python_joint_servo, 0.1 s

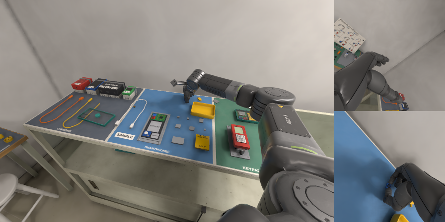R joints 80 60 -85 70 59 -56 48, 593 -504 -3, 2 -1 -100, 88 -48 3, 4, tips 17 32 106, 18 58 108, 6 44 74, -10 40 65, -21 39 59. L joints 32 43 36 130 52 -83 94, 412 405 376, 80 -59 -1, -59 -80 -4, 96, tips 15 12 123, 21 -106 124, 4 -106 125, -13 -107 122, -28 -104 102. Torso joints 379. Base. Head -32 39. Camera 65 -45 470, 66 -41 -63, -52 -85 0
right.servo_j([1.394, 1.050, -1.476, 1.225, 1.021, -0.984, 0.844])
right.gripper.move(0.004)
right.move_thumb(0.017, 0.032, 0.106)
right.move_index(0.018, 0.058, 0.108)
right.move_middle(0.006, 0.044, 0.074)
right.move_ring(-0.010, 0.040, 0.065)
right.move_little(-0.021, 0.039, 0.059)
left.servo_j([0.562, 0.744, 0.633, 2.273, 0.910, -1.441, 1.639])
left.gripper.move(0.096)
left.move_thumb(0.015, 0.012, 0.123)
left.move_index(0.021, -0.106, 0.124)
left.move_middle(0.004, -0.106, 0.125)
left.move_ring(-0.013, -0.107, 0.122)
left.move_little(-0.028, -0.104, 0.102)
torso.move(0.379)
base.move(0.000, 0.000, 0.000)
head.move(-0.551, 0.675)

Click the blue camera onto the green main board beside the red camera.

right.gripper.move(0.000)
right.move_thumb(0.018, 0.036, 0.104)
right.move_index(0.019, 0.054, 0.106)
right.move_middle(0.006, 0.044, 0.071)
right.move_ring(-0.010, 0.041, 0.063)
right.move_little(-0.021, 0.039, 0.056)
head.move(-0.550, 0.675)
